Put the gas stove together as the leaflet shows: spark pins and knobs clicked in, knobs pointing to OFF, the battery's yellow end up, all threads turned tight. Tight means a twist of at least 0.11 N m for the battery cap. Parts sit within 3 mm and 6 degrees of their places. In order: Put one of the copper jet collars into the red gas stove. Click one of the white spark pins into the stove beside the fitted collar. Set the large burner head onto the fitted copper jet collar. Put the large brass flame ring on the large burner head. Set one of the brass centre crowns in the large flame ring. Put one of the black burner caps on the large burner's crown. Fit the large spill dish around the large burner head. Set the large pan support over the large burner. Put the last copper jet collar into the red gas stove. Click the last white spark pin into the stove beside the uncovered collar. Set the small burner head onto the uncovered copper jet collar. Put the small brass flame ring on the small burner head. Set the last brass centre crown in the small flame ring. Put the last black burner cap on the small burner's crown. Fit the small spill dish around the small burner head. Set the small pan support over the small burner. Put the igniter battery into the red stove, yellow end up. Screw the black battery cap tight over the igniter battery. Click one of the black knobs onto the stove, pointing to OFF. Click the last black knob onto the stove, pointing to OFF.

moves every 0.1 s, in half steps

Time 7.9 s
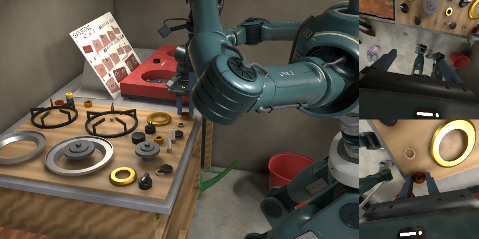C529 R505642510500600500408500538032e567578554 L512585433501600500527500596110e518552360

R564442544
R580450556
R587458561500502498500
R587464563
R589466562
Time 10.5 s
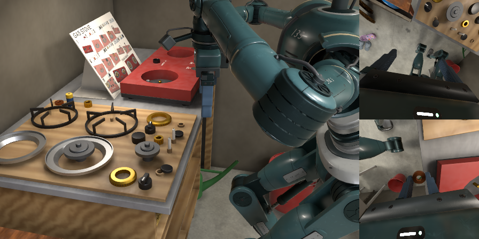C529 R524622533499600500401499512032e572569591 L514584413500600500498500600110e540552345

B521492580
B521492581
B522493582
B521492583
B521492581
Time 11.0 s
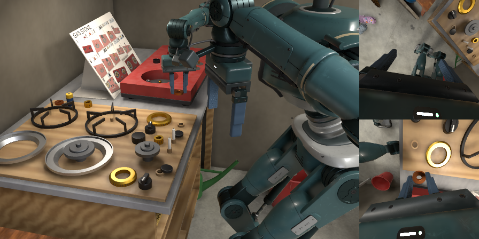C529 R496622511500600500402500482032e525569580 L522585393500600500469500595110e568552336

B520493578
B519493573
B517493568
B516494561
B514495554
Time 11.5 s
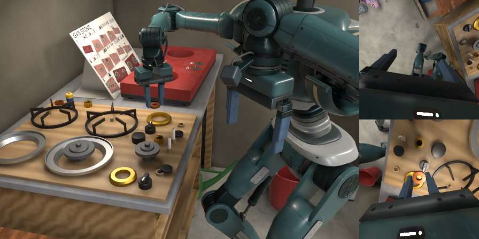C529 R478622486500600500410500457032e487569560 L534584379500600500445500583110e593552336

B512495545
B509496536
B506497527
B504498517
hold
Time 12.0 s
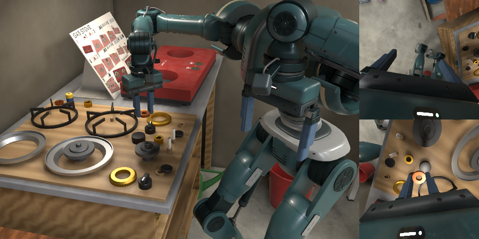C529 R472622472500600500416500446032e472569547 L541585373500600500435500576110e605552338

hold
hold
hold
hold
R497496521
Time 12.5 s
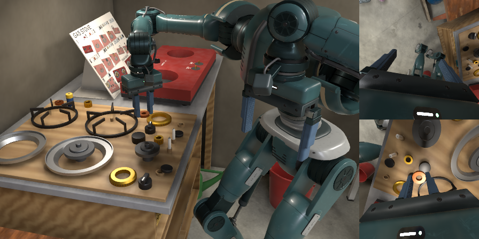C529 R472622472500600499416499446032e472569547 L541585373500600500435500576110e604552338

R494490548
R490484577
R487482595
R487482604
R489484607
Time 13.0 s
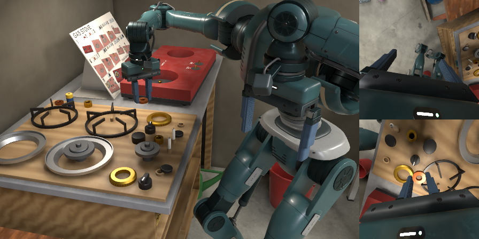C529 R470618492500600499416499446032e484568566 L541585373500600500435500576110e604552338

R494488608
R498490610
R500492609502500500500
R502494609
R506498610
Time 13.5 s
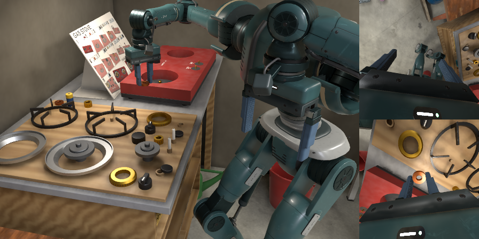C529 R469615521500600499416499446032e509566585 L541585373500600501435500576110e604552338

R508502610e598502539
R512504610e596506529
R514506607e593506521
R516508607e587500514
R518512607e580498507
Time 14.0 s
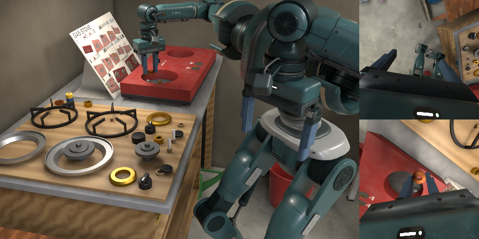C529 R472617547500600499416499446032e535567592 L541585373500600500435500576110e604552338

R519518604e571498502
R520526594e561502500
R513532565502498500500
R507532531
R502522510
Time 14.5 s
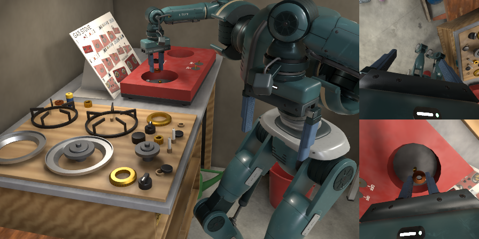C529 R477624570500600500416500445032e548567592 L541584373500600500435500576110e604552338

hold
R500500500
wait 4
R502498500
hold
hold
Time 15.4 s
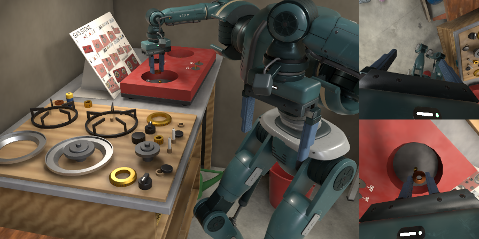C529 R477625570500600500416500445032e548567592 L541585373500600500435500576110e604552338

hold
R507516503
R515534508
R513540508500502502500
R509538505e508506501
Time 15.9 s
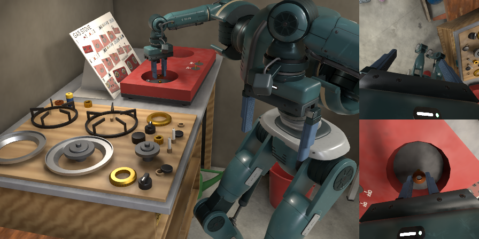C529 R479631572500600500416500446032e551566592 L541585373500600500435500576110e604552338

R502528502500500500500e500508500
R500520500
R500520500
R500524500
R500522500
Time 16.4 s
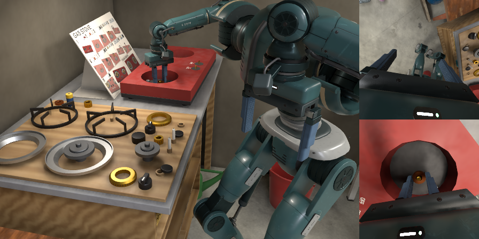C529 R479638572500600500416500446032e550567592 L541585373500600500435500576110e604552338

R500514500
R500510500
R500508500
R500506500
hold
hold
